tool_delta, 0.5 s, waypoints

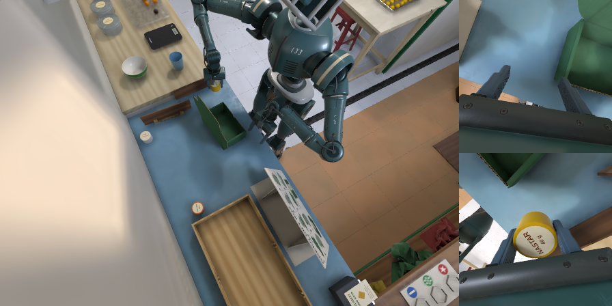R -83 997 810, -1 100 2, -99 -1 -12, 58. L 132 994 497, -34 90 -26, -61 0 79, 82. Base. Camera 1129, 0 93 37, 100 0 0

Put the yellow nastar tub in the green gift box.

R592498501500499587494 L500500500 B500500500
